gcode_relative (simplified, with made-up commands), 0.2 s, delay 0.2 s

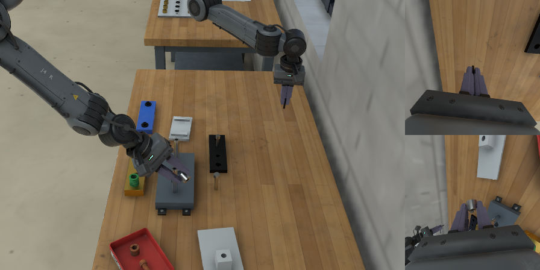R 393 -248 180, 46 53 -71, -26 -69 -68, 23. L 360 281 143, 0 0 -100, -80 -60 0, 5. Base. Camera 991 -834 963, -53 59 -62, 73 68 2

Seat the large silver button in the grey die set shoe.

T1 G91 G1 X-23.7 Y17.1 Z-0.6 A9.1 B12.8 C-16.2 S0.0
T2 G91 G1 X0.0 Y0.0 Z0.0 A0.0 B0.0 C0.0 S0.0
